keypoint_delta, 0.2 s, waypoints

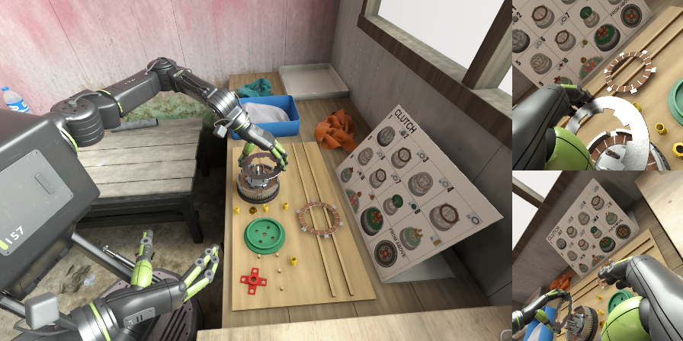R -148 400 240, 13 11 98, 96 24 -16, 96, tips 15 -12 123, 21 106 124, 4 106 125, -13 107 122, -28 104 102. L -3 535 585, 1 100 -7, -99 2 17, 96, tips 16 18 119, 21 -113 120, 4 -113 121, -13 -108 121, -31 -109 99. Base. Camera 1477, -3 69 73, 100 4 0

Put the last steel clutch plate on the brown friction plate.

R500500500 L485506523499500501498501495t499496501i500504501m500502500r500503501l500499499 B500500500
